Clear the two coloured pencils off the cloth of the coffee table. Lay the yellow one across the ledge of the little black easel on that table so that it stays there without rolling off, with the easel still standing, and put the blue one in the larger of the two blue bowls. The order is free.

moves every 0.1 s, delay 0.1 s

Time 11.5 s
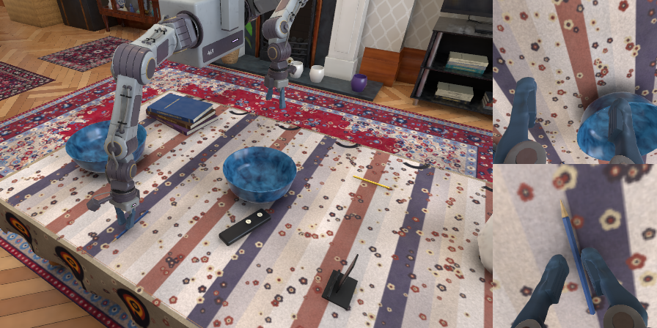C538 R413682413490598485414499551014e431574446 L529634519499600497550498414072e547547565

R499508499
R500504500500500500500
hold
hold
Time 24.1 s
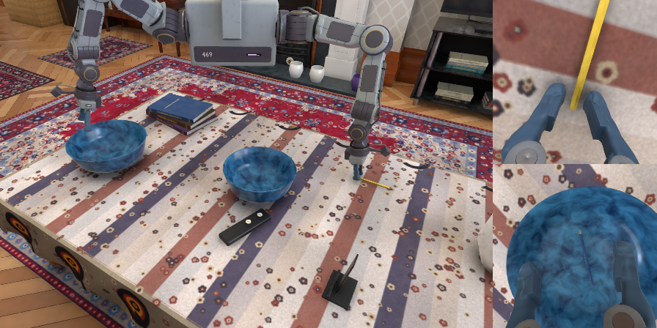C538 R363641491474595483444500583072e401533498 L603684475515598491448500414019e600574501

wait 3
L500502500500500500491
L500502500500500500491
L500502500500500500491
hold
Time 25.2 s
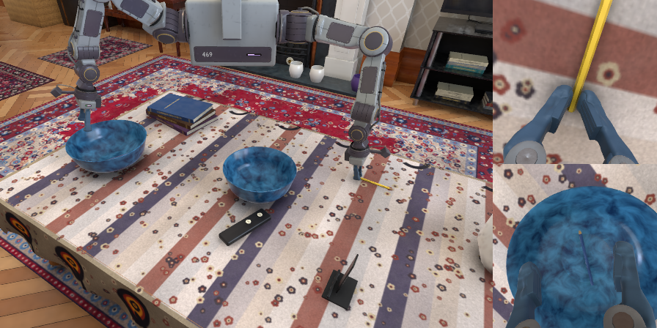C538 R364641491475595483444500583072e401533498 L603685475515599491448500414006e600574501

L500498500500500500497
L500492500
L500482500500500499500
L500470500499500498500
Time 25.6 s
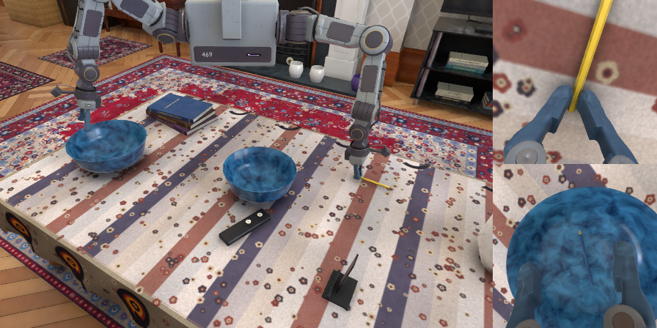C538 R363641491475595483444500583072e401533498 L603682475515598491448500414006e601572503

L501459499498500496500
L501451499497500495500e513474528
L501445500497500494500e513476533
L501443500497500493500
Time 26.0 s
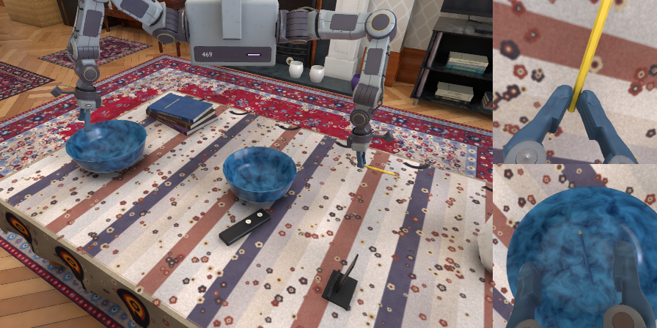C538 R364641491475595483444500583072e401533498 L603665475520597487448500414006e605563512

L501445500497500493500
L501449499497500494500
L501457500497500495500
L501467500498500495500
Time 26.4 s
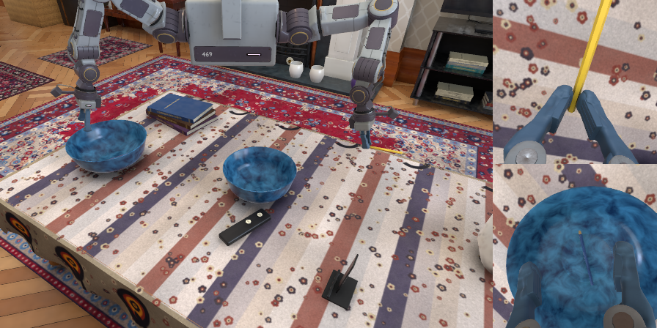C538 R363641491475595483444500583072e401533498 L603647474526595483448499415006e607556522

L502479501
L501490500500499498500
L501496500
hold
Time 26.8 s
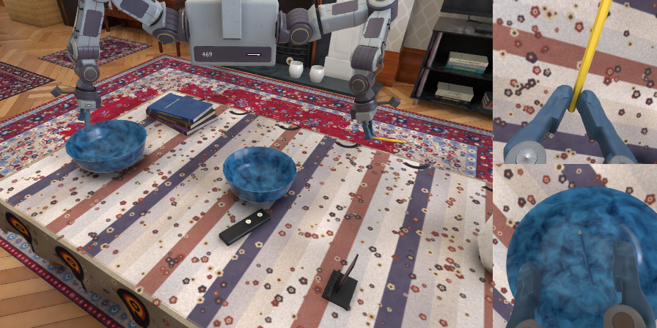C538 R363641491475595483444500583072e401533498 L603642475529594483449500414006e607553523

hold
L500500500
hold
B501500498
B508497490
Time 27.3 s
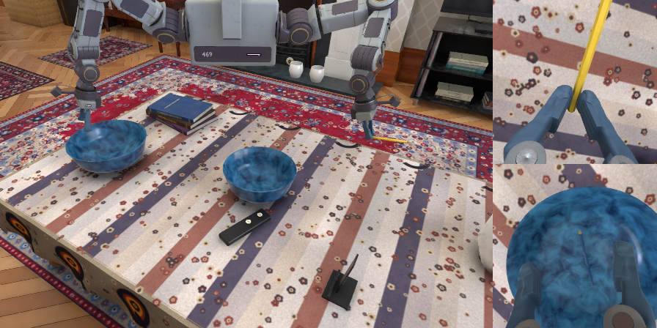C538 R363641491474595483444500583072e401533498 L603641474529594483449500414006e607553523

B520492477
B533487461
B543481448
B550477440
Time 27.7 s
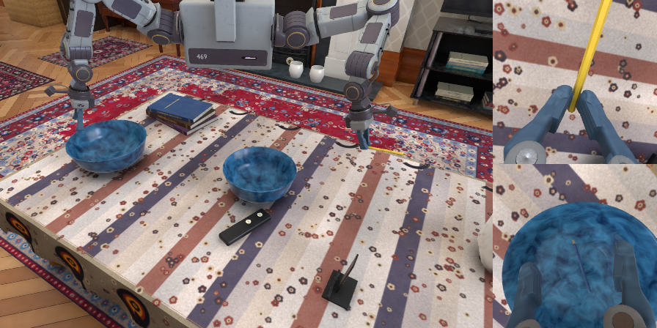C538 R353642493473595486454500589072e390533495 L589641450527594479440500420006e597553497

B553476436
B551477437
B546480444
B538484455
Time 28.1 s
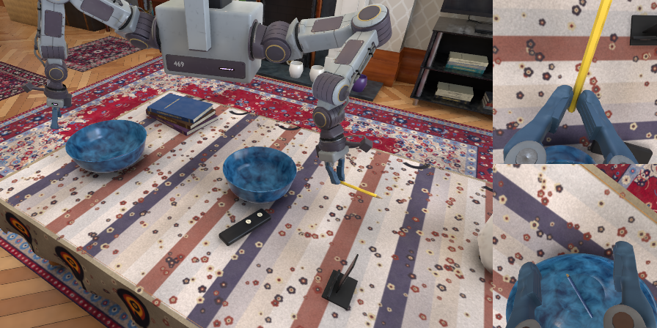C538 R333641497471595491471500596072e371533493 L557641410523594475426500433006e575553456

R502501503500500500500 B526489469
B513495484
hold
hold
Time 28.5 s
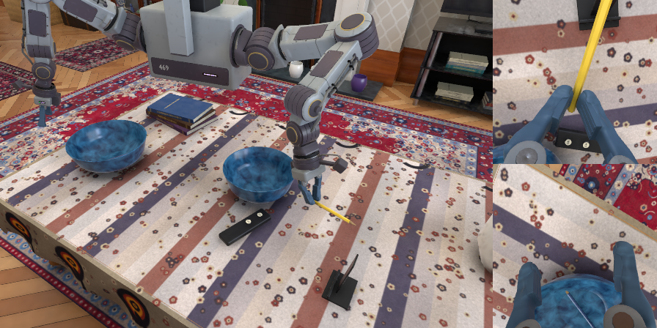C538 R327641500470595493477500597072e365533493 L545641399522594473422500438006e566553443

hold
hold
hold
hold
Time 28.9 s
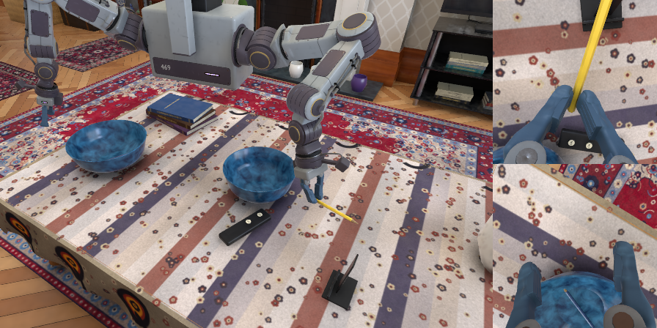C538 R327641500470595493477500597072e365533493 L546641400521594473422500438006e566553444

R501500500
hold
hold
L503501496501505500500
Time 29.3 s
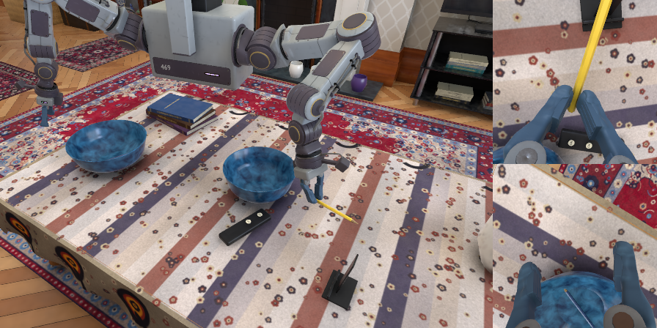C538 R327641500470595493477500597072e365533493 L546641400521594473422500438006e566553444

L506501492501510501500
L510502488502517502500e503495507
L512503485503523502500e498487505
L513503484503528502500e492481500
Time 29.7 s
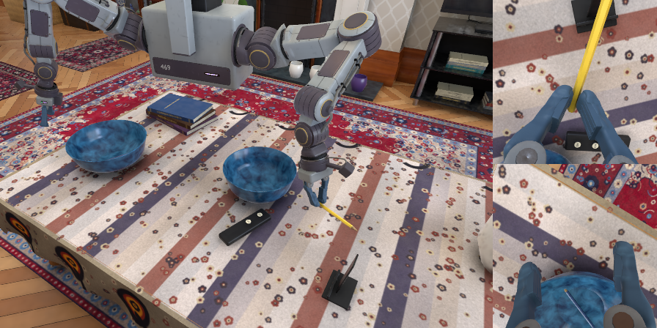C538 R327641500470595493477500597072e365533493 L549642396515595473412500453006e567552446

L513502484504530502500e488480496
L513501484504531501500e485481492
L513502485504531501500e482484488
L512502485504531501500e483490486
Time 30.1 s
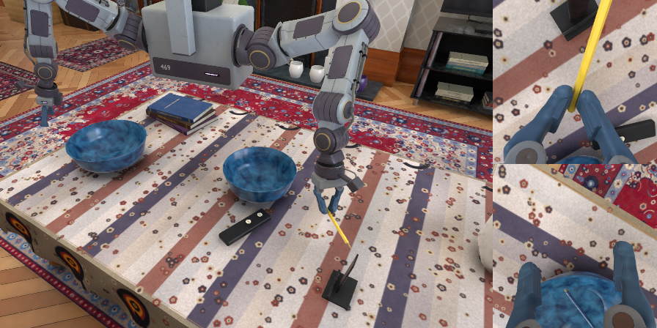C538 R327641500470595493477500597072e365533493 L554643390503597474401500489006e562545443

L512502485504531500500
L513504485504532500500
L513507485504531499500
L513516487504529499500
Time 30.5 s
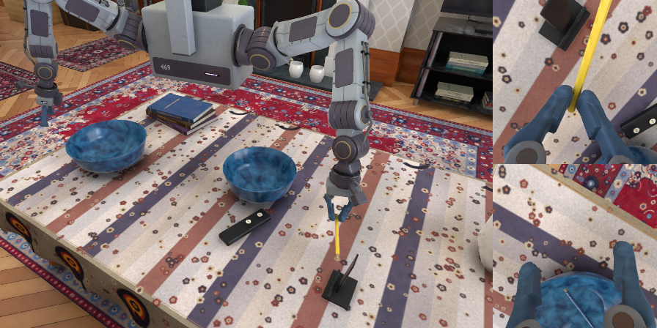C538 R327641500470595493477500597072e365533493 L558645385494598480404500528006e557546438

L512527489503525499500
L512542491502516499500
L513553492
L513556493
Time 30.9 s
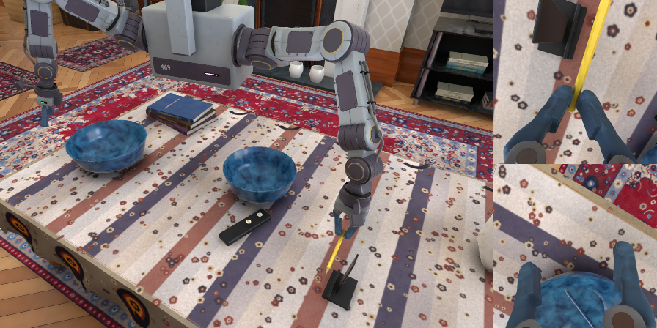C538 R327641500470595493477500597072e365533493 L562658381491599486413499550005e554558430

L512552494
L510542496
L507530498
L504517499
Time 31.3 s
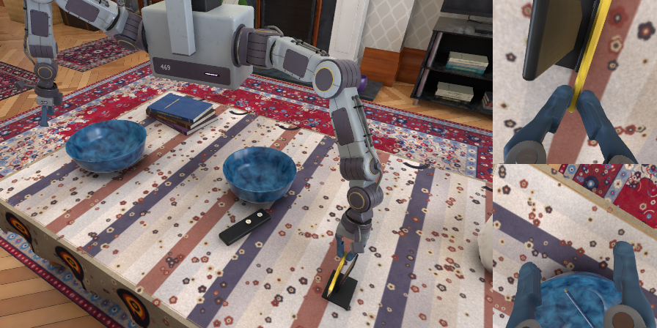C538 R327641500470595493477500597072e365533493 L566673379491599486413499550005e553571426

hold
hold
hold
L502506499
L503512499
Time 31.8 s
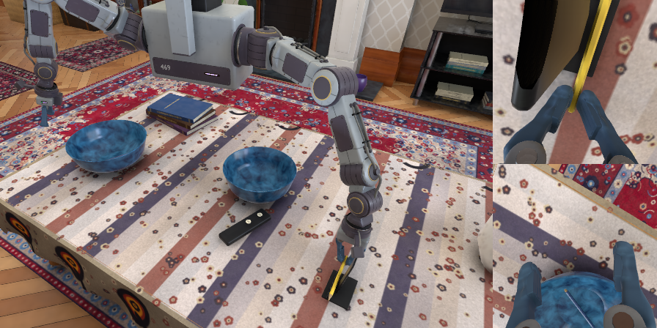C538 R327641500470595493477500597072e365533493 L566676379491599485413500549006e552576426

L503514499
L501512500
L501509500499500500500
L501507500
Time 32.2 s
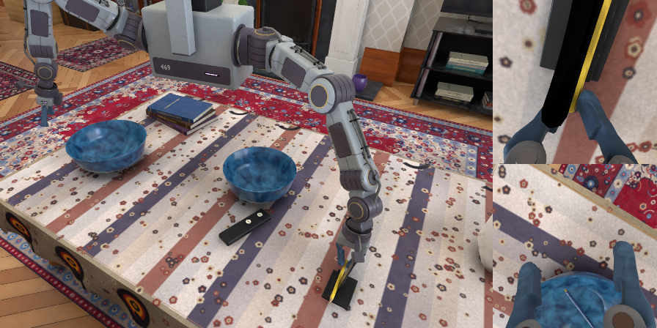C538 R327641500470595493477500597072e365533493 L567680379491599485413500549006e551582426

L500506499
L500506500
hold
L500502500
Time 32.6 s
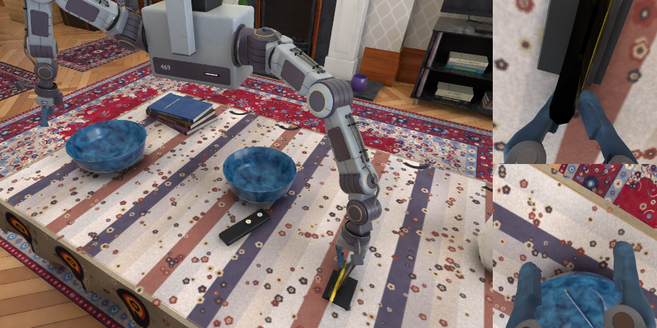C538 R327641500470595493477500597072e365533493 L567683379492598485413500549006e551584426

hold
hold
L500500500500500500512
hold
hold
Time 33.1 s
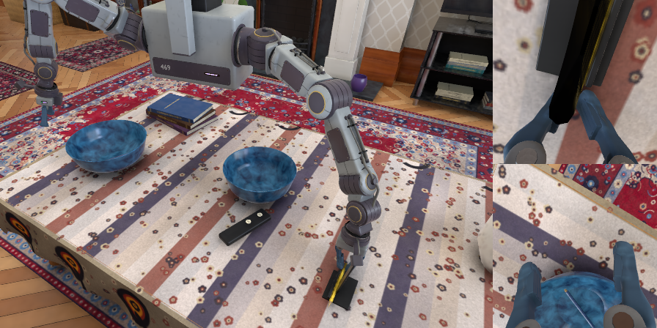C538 R327641500470595493477500597072e365533493 L567683379491598485413500549006e551584426

hold
hold
hold
L500499500
L501492501
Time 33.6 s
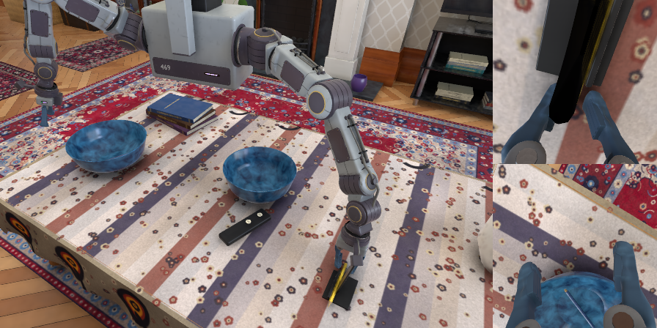C538 R327641500470595493477500597072e365533493 L567683379491598485413500549018e551584426

L503482504
L505469507
L508459512500500500540
L509451517500500499540
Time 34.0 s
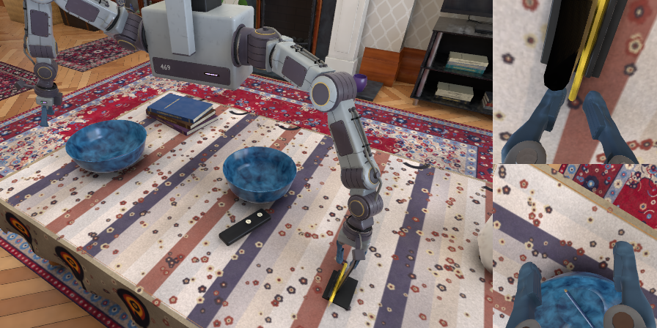C538 R327641500470595493477500597072e365533493 L568675380492598484413501549018e554573428

L509447522500500497540
L504447525497500492540e513441526
L499449525495499488540
L495455524494498485538
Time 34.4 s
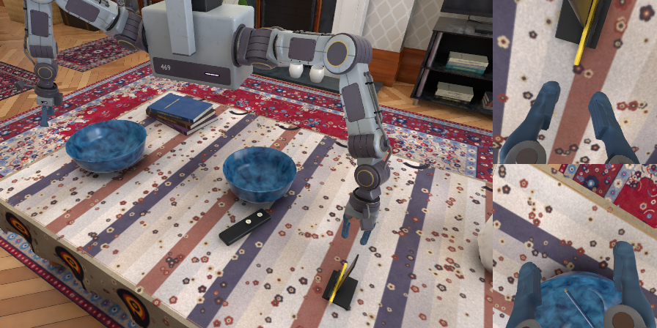C538 R327642500470595493477500597072e365533493 L571656388498598481413508549039e559552436

L494462520494498485500
L495472515495499487500
R500500500 L496480510496499491500e485476504
L498489506498499494500
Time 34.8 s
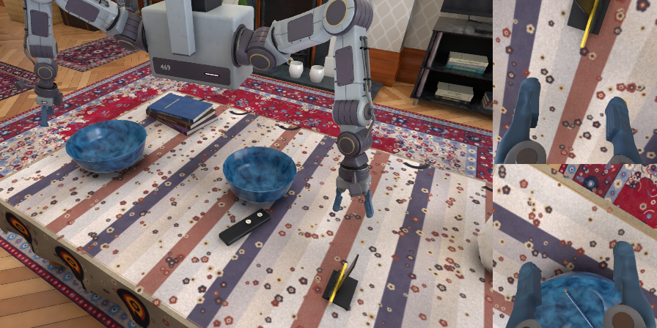C538 R327641500470595493477500597072e365533493 L569644394514595473415526546072e554538440

hold
L500499500500500499500
L500499500
hold
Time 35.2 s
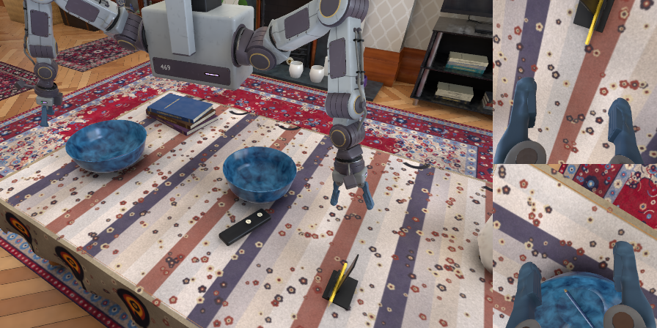C538 R327641500470595493477500597072e365533493 L568642395518594472416529545072e553537440

hold
hold
hold
hold
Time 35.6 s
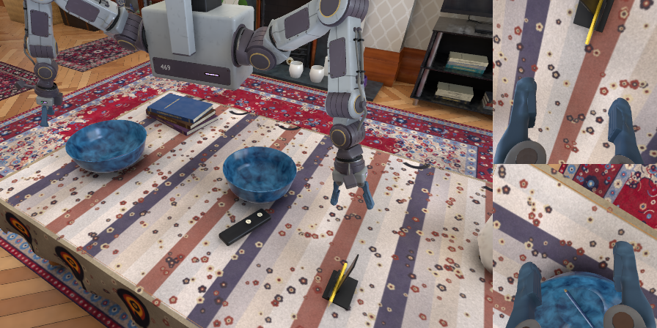C538 R327641500470595493477500597072e365533493 L568642395518594472416529545072e553536440

hold
hold
hold
hold
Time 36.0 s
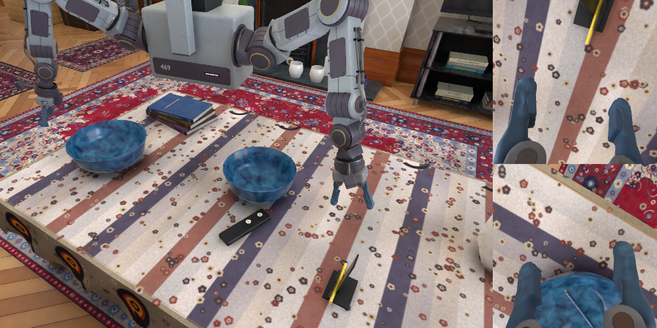C538 R327641500470595493477500597072e365533493 L568642395518594472416529545072e553536440

done
